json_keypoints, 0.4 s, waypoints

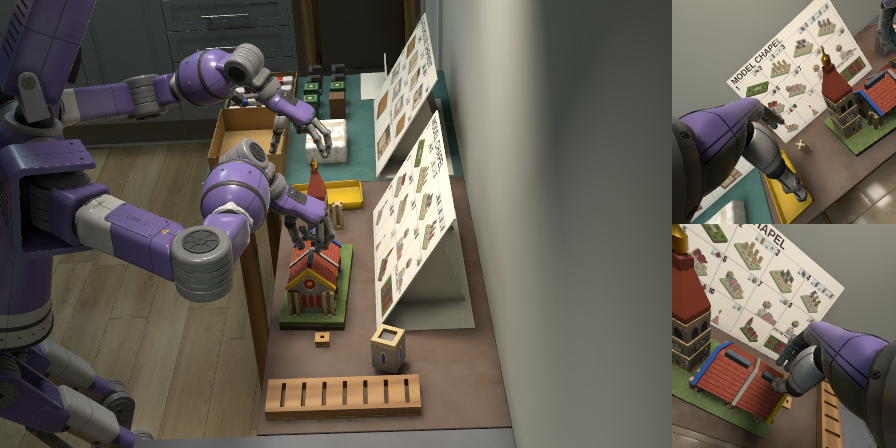R 474 -283 167, 0 0 -100, 83 -56 0, 19, tips 15 30 124, 24 64 125, 6 64 125, -10 40 66. L 593 -14 210, 0 0 -100, -76 65 0, 96, tips 15 12 123, 23 -106 124, 6 -106 125, -10 -40 66. Base. Camera -103 -1550 1166, 37 74 -57, 87 -49 -7
{"right": {"points": [473.8, -283.6, 287.2, 457.5, -272.2, 167.3, 489.7, -293.9, 167.1], "thumb": [15.1, 30.0, 124.4], "index": [23.9, 64.1, 125.5], "middle": [6.0, 63.6, 125.5], "ring": [-9.9, 40.3, 65.9]}, "left": {"points": [592.9, -14.4, 329.7, 549.0, 23.3, 209.7, 637.5, -51.6, 209.8], "thumb": [15.1, 12.3, 123.0], "index": [23.2, -105.6, 124.3], "middle": [6.0, -106.2, 125.3], "ring": [-9.6, -40.5, 66.4]}, "base": [0.0, 0.0, 0.000]}

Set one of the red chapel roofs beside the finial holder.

{"right": {"points": [474.0, -284.9, 261.9, 463.3, -277.0, 142.0, 484.5, -291.3, 141.9], "thumb": [15.2, 36.4, 124.4], "index": [23.9, 55.8, 125.5], "middle": [6.0, 55.8, 125.5], "ring": [-9.9, 40.1, 66.0]}, "left": {"points": [592.9, -14.3, 329.8, 549.0, 23.4, 209.8, 637.6, -51.5, 209.9], "thumb": [15.1, 12.0, 123.1], "index": [22.6, -105.7, 124.2], "middle": [5.5, -106.2, 125.3], "ring": [-9.7, -40.0, 66.4]}}
